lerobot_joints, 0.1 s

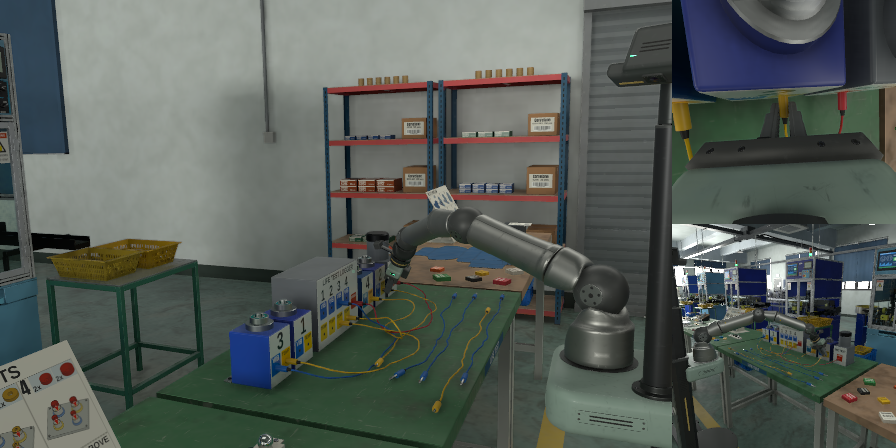R joints 21 68 -37 50 47 40 -61, 704 -481 53, 42 -32 -85, -1 -94 34, 12. Torso joints 519. Base. Camera 53 1442 587, 40 -91 -15, -92 -40 -3
{"j1.pos": 21.5, "j2.pos": 68.1, "j3.pos": -36.7, "j4.pos": 50.0, "j5.pos": 47.0, "j6.pos": 40.2, "j7.pos": -60.8, "grip.pos": 11, "t1.pos": 518.9, "forward.pos": 0.0, "left.pos": 0.0, "turn_left.pos": 0.0}

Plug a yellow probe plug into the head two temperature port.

{"j1.pos": 21.4, "j2.pos": 67.7, "j3.pos": -36.5, "j4.pos": 50.6, "j5.pos": 46.9, "j6.pos": 40.2, "j7.pos": -61.2, "grip.pos": 0, "t1.pos": 520.0, "forward.pos": 0.0, "left.pos": 0.1, "turn_left.pos": 0.0}
